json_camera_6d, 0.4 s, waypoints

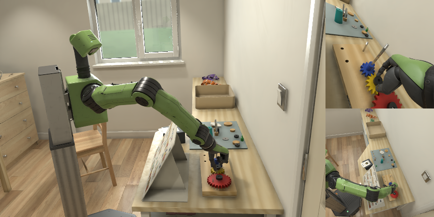R 249 261 1253, 7 94 34, 87 -22 43, 10, tips 9 30 125, 21 64 125, 6 45 70, -10 42 62. Base. Camera 737, -6 -94 -32
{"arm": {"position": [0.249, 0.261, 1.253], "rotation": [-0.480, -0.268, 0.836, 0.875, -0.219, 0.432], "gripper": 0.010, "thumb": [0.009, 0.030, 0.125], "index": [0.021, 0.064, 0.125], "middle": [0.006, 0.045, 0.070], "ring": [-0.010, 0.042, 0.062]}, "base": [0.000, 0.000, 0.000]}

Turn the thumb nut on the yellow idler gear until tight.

{"arm": {"position": [0.248, 0.262, 1.253], "rotation": [-0.479, -0.269, 0.835, 0.875, -0.219, 0.432], "gripper": 0.012, "thumb": [0.017, 0.026, 0.124], "index": [0.015, 0.069, 0.125], "middle": [0.006, 0.045, 0.069], "ring": [-0.010, 0.042, 0.062]}, "base": [0.000, 0.000, 0.000]}
